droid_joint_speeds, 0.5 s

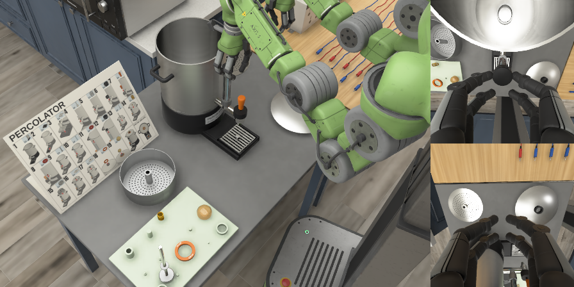R joints 23 -8 88 32 122 146 -66, 494 -370 270, 0 0 -100, -97 26 0, 12, tips 19 -14 146, 18 14 147, -18 14 147, -18 -14 146. L joints -31 17 89 1 52 -137 159, 515 -63 327, 0 0 -100, -23 -97 0, 31, tips 19 23 147, 18 -23 146, -18 -20 146, -18 20 146. Torso joints 816. Base. Camera 137 813 1256, 26 -53 -81, -89 -45 1

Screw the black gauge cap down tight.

[0.00, 0.00, 0.00, 0.00, 0.00, 0.00, 0.00, 0.91, 0.000, 0.000, 0.000, 0.000, 0.000, 0.000, 0.000, 0.000, 0.000, 0.000, 0.000, 0.000, 0.05, 0.00, -0.20, 0.30, 0.16, -0.22, -1.59, 0.90, 0.000, -0.024, -0.007, 0.000, 0.030, -0.011, 0.000, 0.027, -0.009, 0.000, -0.029, -0.009, 0.000, 0.000, 0.000, 0.000]
